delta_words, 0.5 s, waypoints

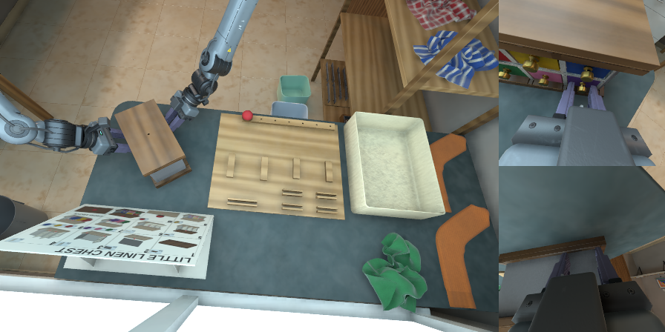R -367 750 386, 52 79 32, -52 0 85, 50. L -241 751 463, -65 64 -40, -53 0 85, 28. Base. Camera 796, 6 92 38, 100 -7 0

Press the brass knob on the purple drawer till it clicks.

R right 0 tipnear 1 L right 16 down 1 away 16 tipaway 0 B500500500
